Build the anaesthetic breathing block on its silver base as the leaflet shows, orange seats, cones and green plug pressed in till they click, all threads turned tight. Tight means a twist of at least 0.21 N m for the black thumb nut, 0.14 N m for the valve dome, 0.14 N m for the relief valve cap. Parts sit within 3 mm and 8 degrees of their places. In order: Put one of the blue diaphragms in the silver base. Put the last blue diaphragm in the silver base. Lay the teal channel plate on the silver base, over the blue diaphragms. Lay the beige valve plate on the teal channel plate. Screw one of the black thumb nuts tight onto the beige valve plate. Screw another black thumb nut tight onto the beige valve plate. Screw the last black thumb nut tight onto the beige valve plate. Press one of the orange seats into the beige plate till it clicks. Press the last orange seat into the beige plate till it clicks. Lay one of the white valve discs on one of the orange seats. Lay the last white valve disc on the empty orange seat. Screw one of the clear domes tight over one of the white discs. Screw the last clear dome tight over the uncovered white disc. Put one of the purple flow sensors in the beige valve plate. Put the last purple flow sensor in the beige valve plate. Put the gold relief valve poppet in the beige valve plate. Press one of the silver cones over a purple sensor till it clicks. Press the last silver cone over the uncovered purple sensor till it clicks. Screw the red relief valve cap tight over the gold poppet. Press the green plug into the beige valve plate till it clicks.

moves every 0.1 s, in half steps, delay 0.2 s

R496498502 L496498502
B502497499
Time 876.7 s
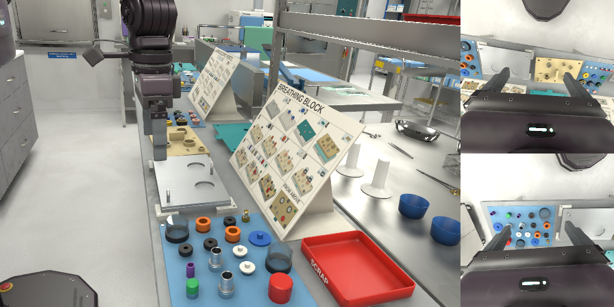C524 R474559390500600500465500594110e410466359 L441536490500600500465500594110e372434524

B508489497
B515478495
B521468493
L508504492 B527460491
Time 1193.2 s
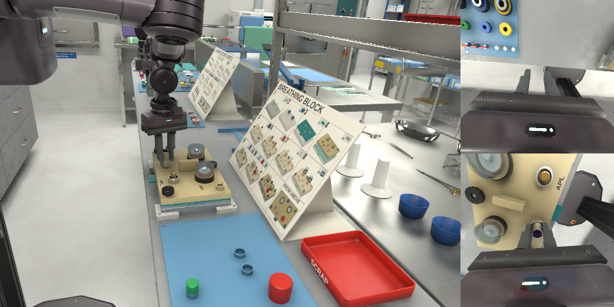C524 R465598461500600500420500441021e482502395 L436577550500600500528500404027e366493564

R498516496
R498522494e498506506
R498526494
R498526494
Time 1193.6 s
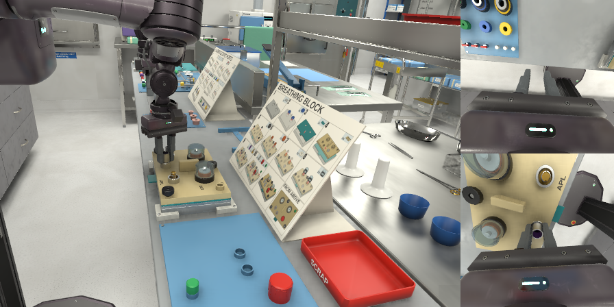C524 R466600461500600500420500440021e482503395 L436577550501600500528500404027e366493564

hold
hold
R498518494
R498508494
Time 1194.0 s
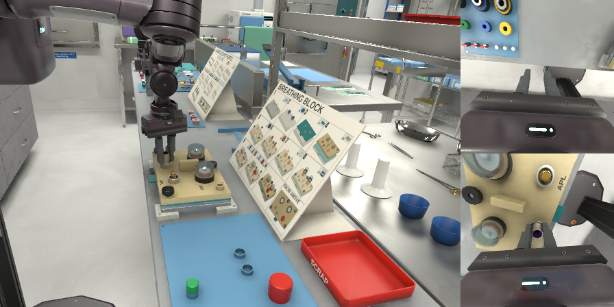C524 R466600461500600500420500440020e482503395 L436577550500600500528500404027e366492564

R498498496
R498490496
hold
hold
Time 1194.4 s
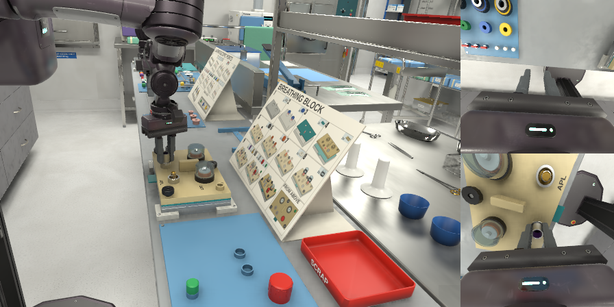C524 R466600461500600500420500440020e482503395 L437577550500600500528500404027e366493564

hold
hold
R498490496500500500510
hold
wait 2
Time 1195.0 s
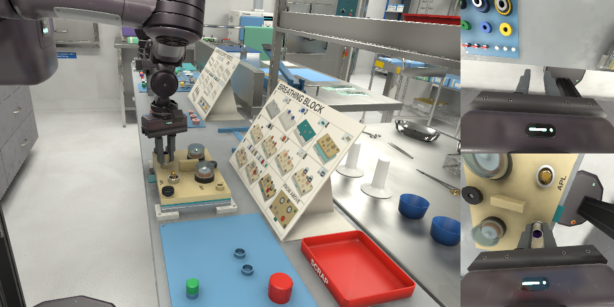C524 R466600461500600500420500440020e482503395 L436577550500600500528500404027e366493564

hold
hold
hold
R500500500
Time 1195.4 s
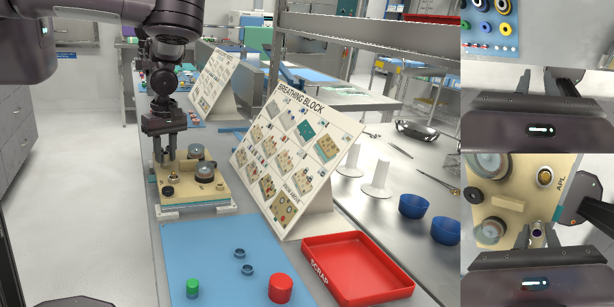C524 R465599461500600500420500441030e482502395 L436577550500600500528500404027e366493564

hold
hold
hold
R498482496
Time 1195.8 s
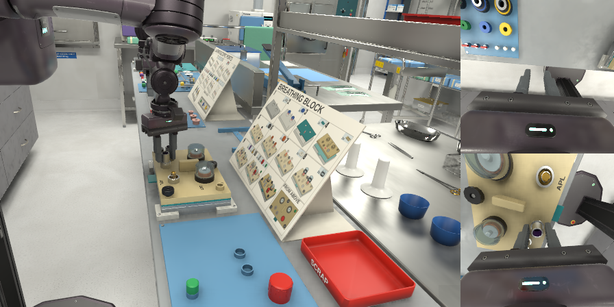C524 R466599461500600500420500440030e482502395 L436577550500600500528500404027e366493564

R500462496e502462500
R509438484500494500500e503432488
R522428465500488500500e501414470
R541456434500476500500e501436440
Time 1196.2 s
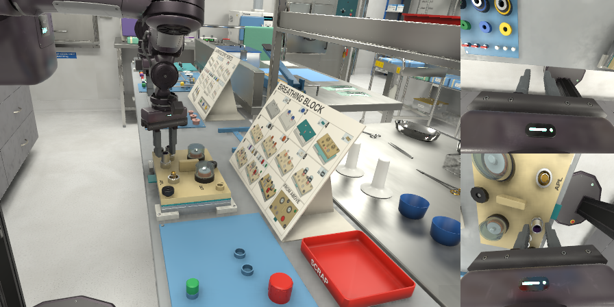C524 R466593460500600500420500440030e482498395 L436577550500600500528500404027e366493564

R558494409500466500500e500468420
R566512399500462500500e498490410
R568516399500462500523e494504408
R566516401500462500500
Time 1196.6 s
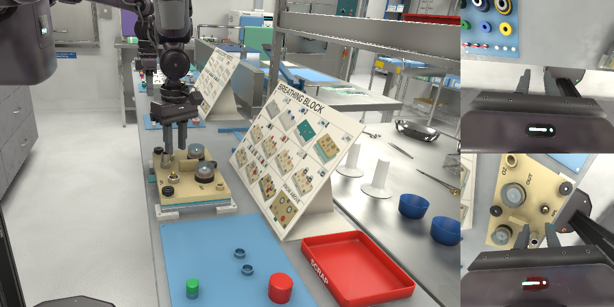C524 R476586445500600500434500425030e482485382 L436577550500600500528500404027e366493564

R564516401500462500500
R564514401500462500500
R564514399500462500500
R566514401500460498500
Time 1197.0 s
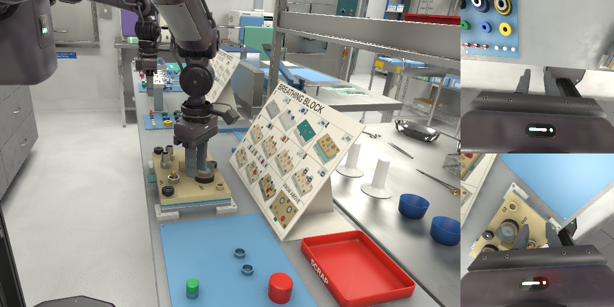C524 R492590423500600500459500409040e480485361 L436577550500600500528500404027e366493564

R568514401500460498500e478516447
R566514401500462500500e478530449
R564516399500462500500e482524465
R566514399500462498500e485520473
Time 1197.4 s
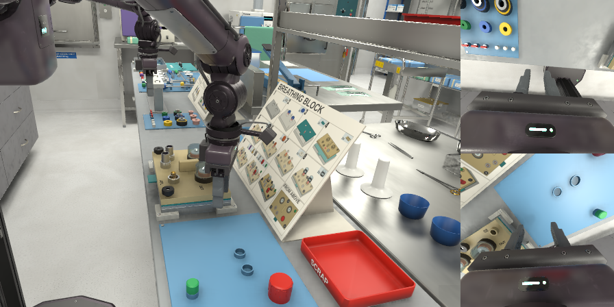C524 R507593401500600500487500401053e474486347 L436577550500600500528500404027e366493564

R566514401500462498500
R564514403498460500500e498518492
R564514405498462498500e502522500
R554516416500466498500e504524506
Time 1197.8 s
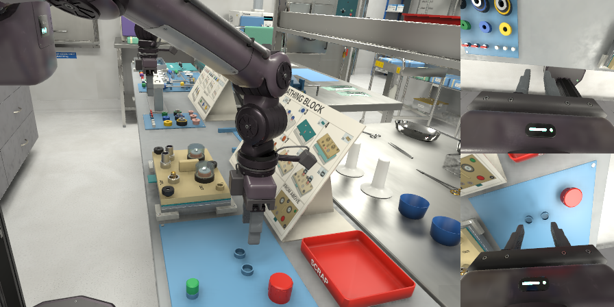C524 R522597379500600500517500401053e470491339 L436577550500600500528500404027e366493564

R543518434500474500500e513522515
R522520465500486500500
R504520490
R498512500
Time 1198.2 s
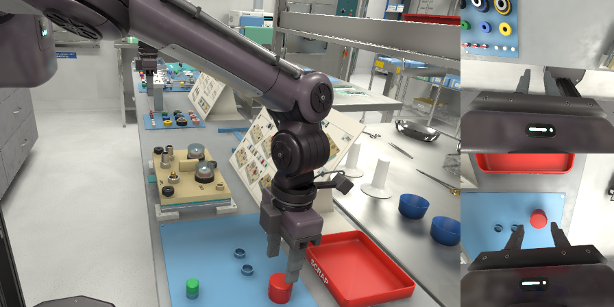C524 R533601362500600500538501408053e471495340 L436577549500600500528500404027e366494564

hold
hold
hold
hold
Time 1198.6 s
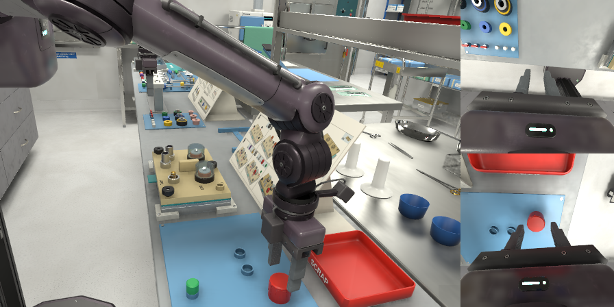C524 R533604362500600500539500408053e471497341 L436577550500600500528500404027e366494564

hold
R496498502
hold
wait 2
R498516500
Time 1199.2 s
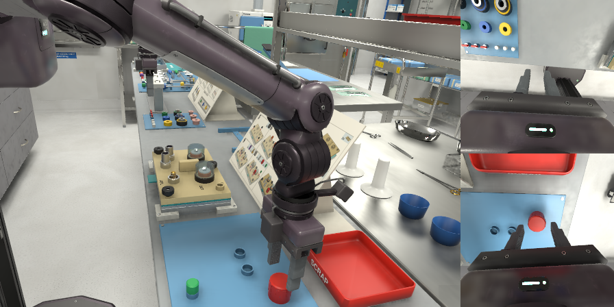C524 R533604362500600500539500408053e471497341 L436577550500600500528500404027e366494564

R498532500
R498536500
R498530500
R496518500
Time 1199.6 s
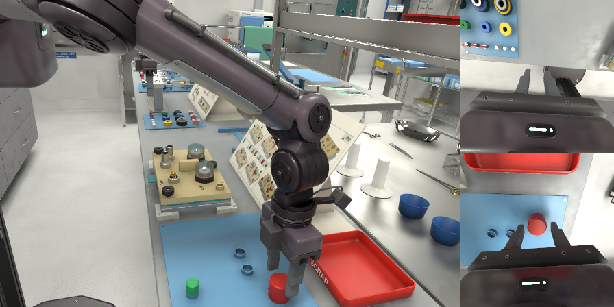C524 R533608363500600500539500408053e472499342 L436577550500600500528500404027e366494564

hold
hold
R498498500500500498460
R498498500500500500460
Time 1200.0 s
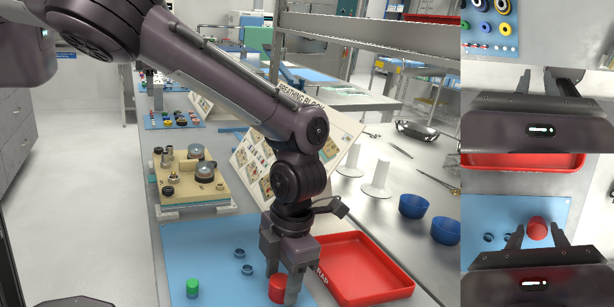C524 R533612363500600500539500408053e473501344 L436577550500600500528500404027e366494564

R498498500500500500460
R498498500500500500460
R498498498500500500460
hold
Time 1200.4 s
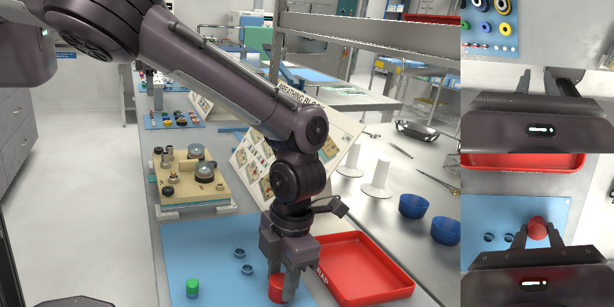C524 R533612363500600500539500408039e473501344 L436577550500600500528500404027e366494564

hold
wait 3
R496482502500498500500
R492462506500496500500
R473452529500486500500
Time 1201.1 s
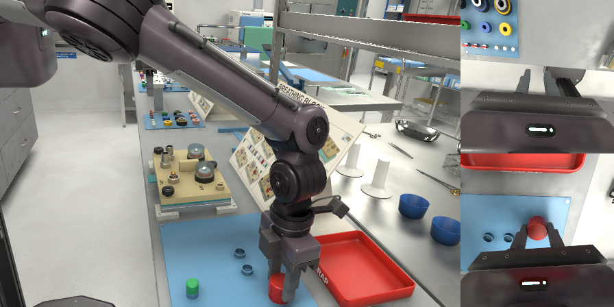C524 R533611363500600500539500408039e473501344 L436577550500600500528500404027e366494564

R452450556500472500500
R439458579500460500500
R430470591500454500500
R426478595500454500500
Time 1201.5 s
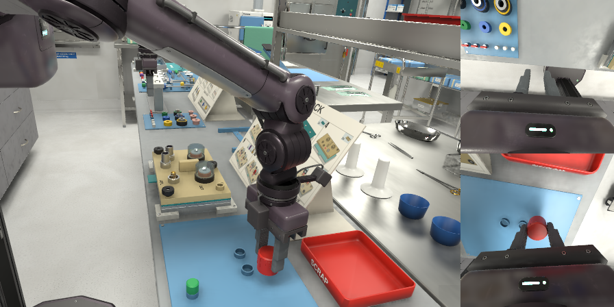C524 R526601371500600500553500415039e470496339 L436577549500600500528500404027e366494564

R428478595500454502500e515484523
R428478595500452502500e519482529
R426478595500452500500e522484535
R424478593500454500500e524486543
